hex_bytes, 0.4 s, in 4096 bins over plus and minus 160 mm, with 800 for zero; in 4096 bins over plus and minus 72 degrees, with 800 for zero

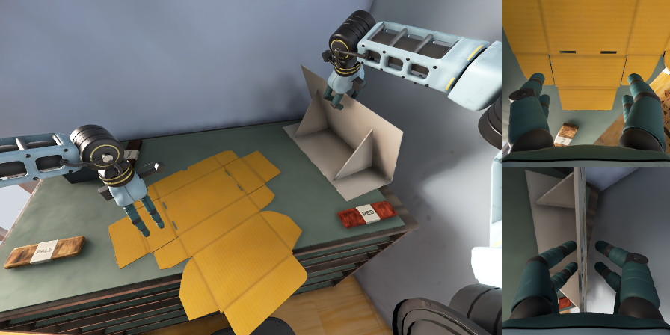R 281 317 570, 33 85 41, 80 -48 34, 25, tips 19 -21 131, 19 20 131, -19 21 131, -19 -21 131. L -283 472 275, 0 100 0, 59 0 -81, 112, tips 19 66 131, 19 -66 131, -19 -66 131, -19 66 131. Base. Head -12 48. Camera 1365, 0 74 67, 100 0 0

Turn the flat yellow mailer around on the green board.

8B475954B83E7FE8D4C658008008008008008008008008008008008007FD80A83C800800800000800800800800800800800800800800800800800800800800800
